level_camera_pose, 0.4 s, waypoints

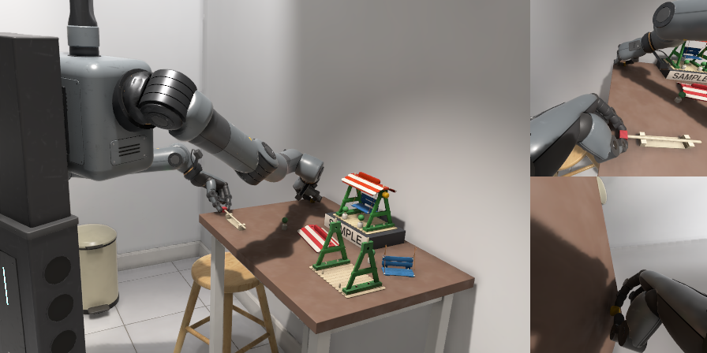R 194 563 1619, 55 73 40, -59 -1 81, 2, tips 16 31 107, 25 56 109, 6 44 67, -13 41 59. L -107 557 1476, 35 77 -54, -69 -18 -71, 1, tips 16 -33 123, 24 -57 125, 6 -44 65, -13 -42 57. Base. Camera 579, 1 29 96, 100 -5 0
R548641655555573540441499581002t500500500i500500500m500500500r500500500 L473639619535577446431482429001t500500500i500500500m500500500r500500500 B500500500

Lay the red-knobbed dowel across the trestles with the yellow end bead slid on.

R546633648549582528452499588000t502508497i499494496m500501497r500501498 L473633619535577446431482429000t503488496i499511496m500499498r500499499
